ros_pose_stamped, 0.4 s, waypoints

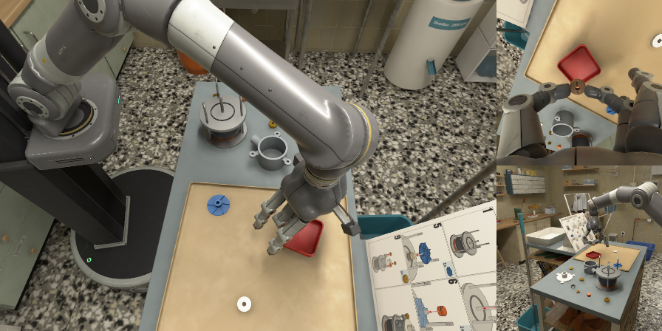R 617 -375 970, -1 1 -100, -94 -33 1, 22, tips 0 -26 158, 30 95 176, 0 19 161, -30 94 176. Camera 476 -603 1563, 6 53 -85, 99 -14 -2
pose: {position: {x: 0.6168, y: -0.3746, z: 0.9703}, orientation: {x: -0.815, y: 0.579, z: 0.006, w: 0.000}}
gripper: {position: 0.0215}
thumb: {thumb_x: 0.0000, thumb_y: -0.0261, thumb_z: 0.1585}
index: {index_x: 0.0303, index_y: 0.0947, index_z: 0.1758}
middle: {middle_x: 0.0000, middle_y: 0.0187, middle_z: 0.1607}
ring: {ring_x: -0.0303, ring_y: 0.0940, ring_z: 0.1759}

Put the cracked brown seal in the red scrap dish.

pose: {position: {x: 0.6211, y: -0.3832, z: 0.9480}, orientation: {x: -0.809, y: 0.588, z: 0.001, w: 0.000}}
gripper: {position: 0.0070}
thumb: {thumb_x: 0.0000, thumb_y: -0.0191, thumb_z: 0.1553}
index: {index_x: 0.0303, index_y: 0.0953, index_z: 0.1760}
middle: {middle_x: 0.0000, middle_y: 0.0078, middle_z: 0.1555}
ring: {ring_x: -0.0303, ring_y: 0.0941, ring_z: 0.1759}
